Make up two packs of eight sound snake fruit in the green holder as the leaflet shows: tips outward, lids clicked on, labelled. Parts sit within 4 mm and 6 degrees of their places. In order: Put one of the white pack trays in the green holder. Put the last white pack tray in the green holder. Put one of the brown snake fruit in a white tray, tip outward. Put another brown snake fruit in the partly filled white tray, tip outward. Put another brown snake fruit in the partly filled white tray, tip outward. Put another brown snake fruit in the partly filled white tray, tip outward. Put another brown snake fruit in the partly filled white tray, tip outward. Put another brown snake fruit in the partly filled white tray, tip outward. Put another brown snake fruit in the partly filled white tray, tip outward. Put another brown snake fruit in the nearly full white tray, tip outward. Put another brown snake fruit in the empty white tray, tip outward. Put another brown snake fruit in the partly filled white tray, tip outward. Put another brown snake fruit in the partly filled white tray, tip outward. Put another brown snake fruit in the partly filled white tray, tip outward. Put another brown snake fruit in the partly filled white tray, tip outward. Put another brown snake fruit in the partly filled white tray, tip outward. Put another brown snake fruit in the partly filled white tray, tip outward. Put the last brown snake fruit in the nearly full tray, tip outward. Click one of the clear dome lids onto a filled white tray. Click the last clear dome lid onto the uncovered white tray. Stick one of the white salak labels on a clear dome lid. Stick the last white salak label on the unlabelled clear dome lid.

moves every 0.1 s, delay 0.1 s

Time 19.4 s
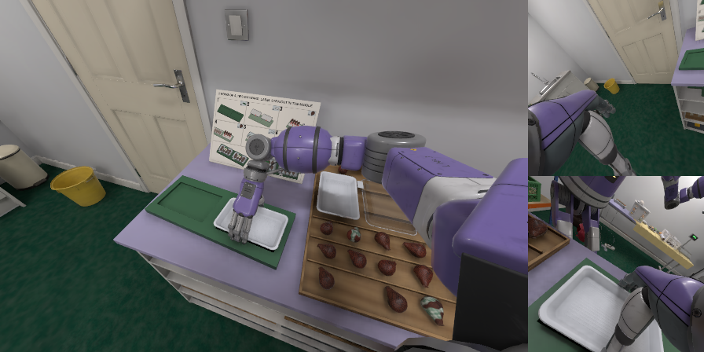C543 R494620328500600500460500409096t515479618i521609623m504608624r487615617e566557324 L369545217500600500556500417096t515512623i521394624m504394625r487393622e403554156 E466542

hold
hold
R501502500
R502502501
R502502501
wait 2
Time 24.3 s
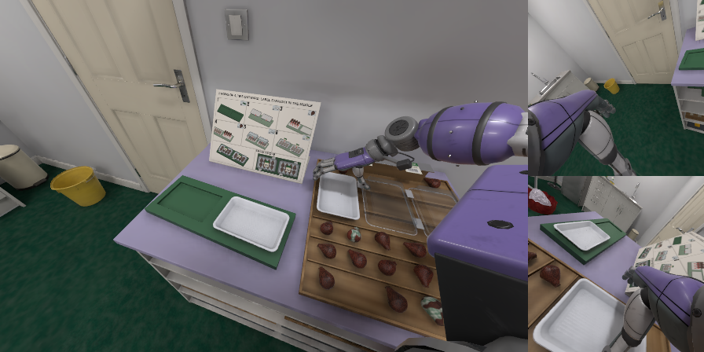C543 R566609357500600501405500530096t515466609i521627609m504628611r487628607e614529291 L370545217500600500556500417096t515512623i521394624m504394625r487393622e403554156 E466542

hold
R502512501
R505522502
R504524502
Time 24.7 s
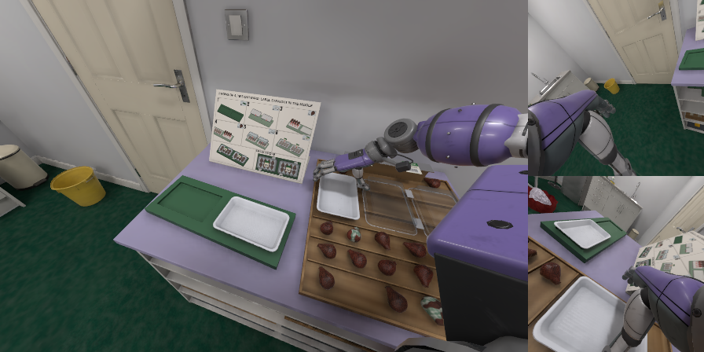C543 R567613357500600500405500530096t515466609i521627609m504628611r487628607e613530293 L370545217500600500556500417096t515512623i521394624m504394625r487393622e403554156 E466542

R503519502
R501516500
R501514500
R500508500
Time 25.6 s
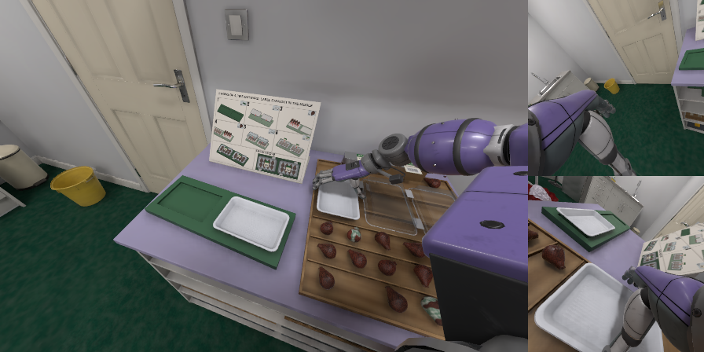C543 R567621358500600501405500530096t515468611i521625611m504625613r487626609e611533295 L370545217500600500556500417096t515512623i521394624m504394625r487393622e403554156 E466542

Ri501496504m500495504r500496504
Ri501496504m500495504r500495504
Rt500501501i500494504m500495504r500495504
Rt500502501i500493504m500495503r500494504
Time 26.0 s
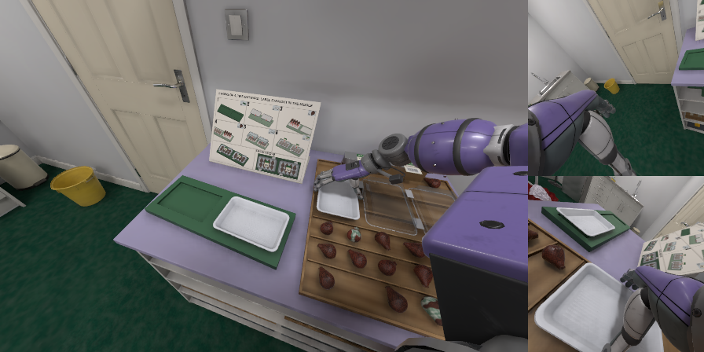C543 R567621358500600501405500530096t515472614i521620616m504619618r487620614e611533295 L370545217500600500556500417096t515512623i521394624m504394625r487393622e403554156 E466542

Rt500502502i500494504m500495504r500494504
Ri500495503m500494503r500494503
Ri500499500m500499500r500496503
Rt500505502i500498500r500499500
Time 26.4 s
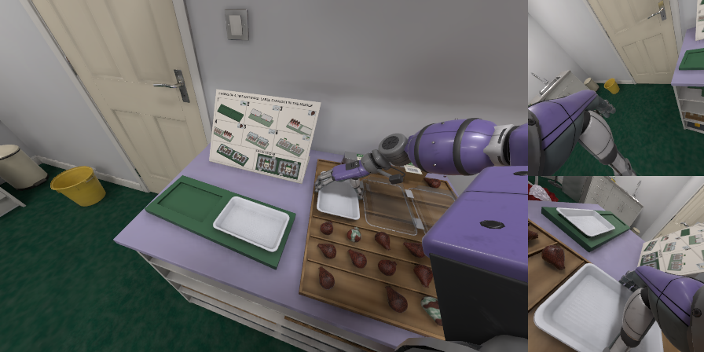C543 R567621358500600501405500530096t516473615i521616618m504615621r487615617e611533295 L370545217500600500556500417096t515512623i521394624m504394625r487393622e403554156 E466542

Rt499507503i500498501m500500499r500499500
Rt499506502i500497501m500498500r500497501
Rt498505502i500493503m500495502r500497501
hold
Rt498503501
hold
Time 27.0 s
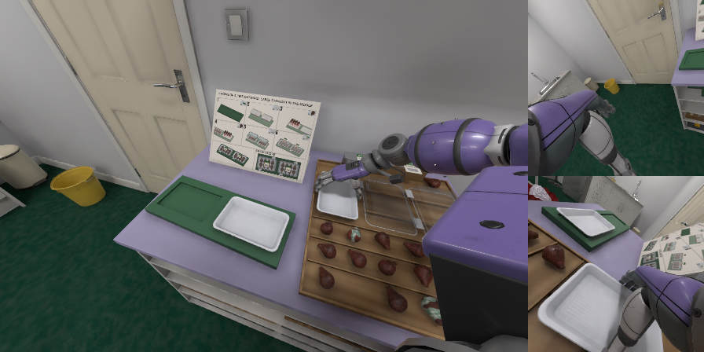C543 R567621358500600501405500530096t515478617i521614619m504614621r487614617e611533295 L370545217500600500556500417096t515512623i521394624m504394625r487393622e403554156 E466542

hold
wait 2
R500493500
R500485500t499504501i500494503m501496501
R500474500
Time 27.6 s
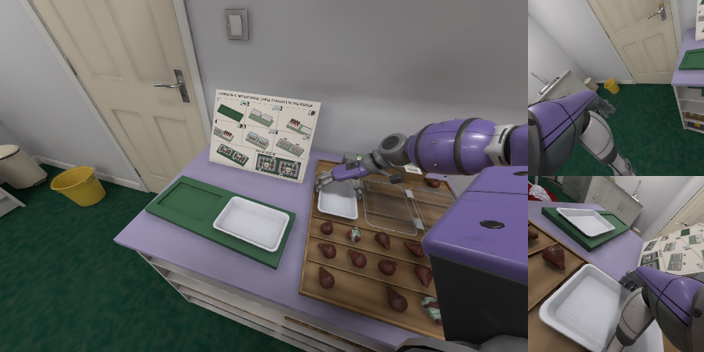C543 R567619358500600501405500530096t515479618i521613619m504614621r487614617e612532294 L370545217500600500556500417096t515512623i521394624m504394625r487393622e403554156 E466542

R498466500
R489460500499501500500m500497501r501498501
R478459499499502500500t500503501r501500500
R467462499500504500500
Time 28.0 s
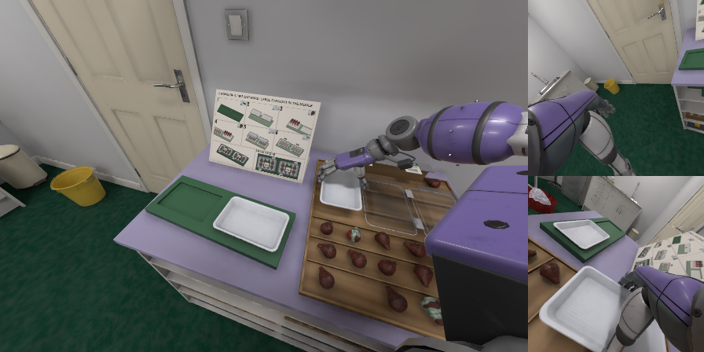C543 R564605358500600500405500531096t515480618i521612620m504612621r488613618e614527291 L370545217500600500556500417096t515512623i521394624m504394625r487393622e403554156 E466542

R458463498500505500500
R454468498500507500500t500504502i499495502m500496502r499500500
R452470498500509501500
R450472498500511501500
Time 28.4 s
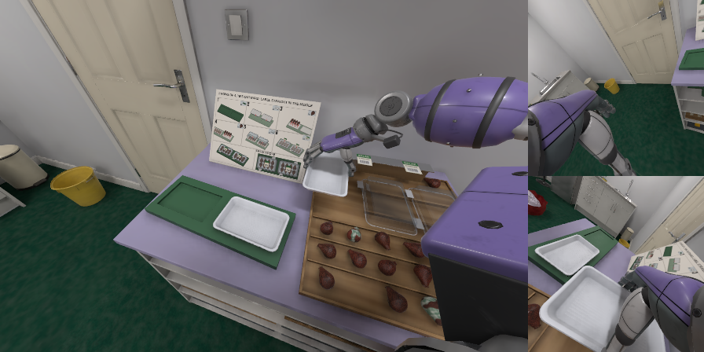C543 R547590357501600501408501539096t515480618i521612620m504612622r488614617e612527293 L370545217500600500556500417096t515512623i521394624m504394625r487393622e403554156 E466542

R449474497500512501500
R447478497500513501500
R447482498500515501500
R444487498500517500500
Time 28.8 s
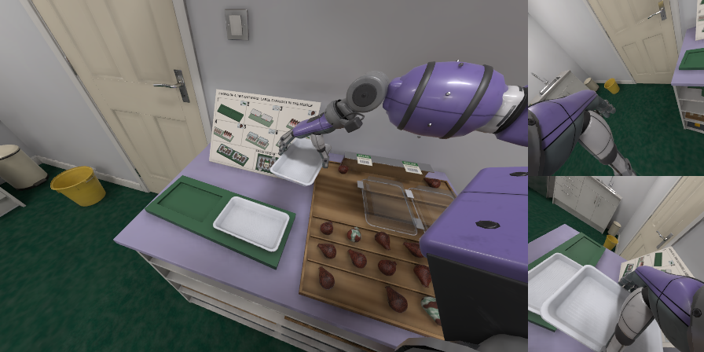C543 R525580356500600500416500555096t515481619i521611621m504611623r487614618e605535303 L370545217500600500556500417096t515512623i521394624m504394625r487393622e403554156 E466542

R444491498500518500500e458526538
R443495498500518501500e451522537
R445499498500519501500e446518534
R447505497500520500500
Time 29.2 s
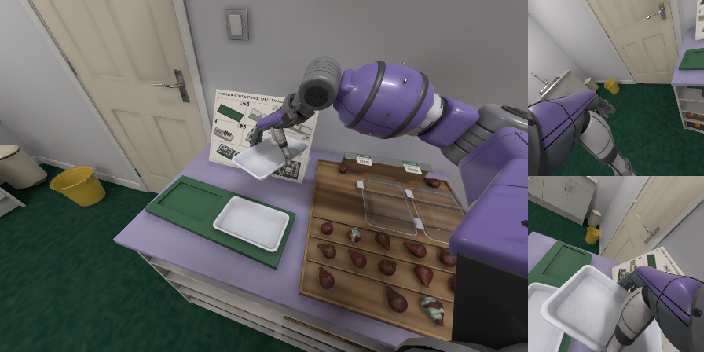C543 R501576355500600500433500574096t515481619i521611621m504611623r487614618e586545319 L370545217500600500556500417096t515512623i521394624m504394625r487393622e403554156 E466542

R451508498501519500500i501495502m499497500
R453512498501519500500
R455515497500520500500
R458517497500520500500
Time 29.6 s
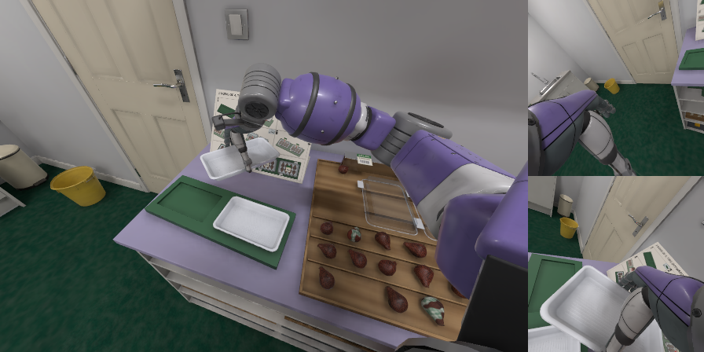C543 R480580355500600500458500591096t515481619i521611621m503611622r487614618e561551327 L370545217500600500556500417096t515512623i521394624m504394625r487393622e403554156 E466542

R461518498500519500500
R462520498500519500500
R464521498501519500500
R466522498501519500500
